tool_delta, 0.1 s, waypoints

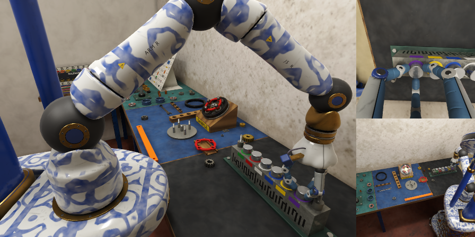R 311 401 421, 0 100 -1, 13 1 99, 31, tips 0 -23 146, 20 12 147, -21 13 147. Base. Camera 509, -2 41 91, 100 4 0

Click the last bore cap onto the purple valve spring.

R500500483500499500504t500497500i501501499m499501500 B500499500
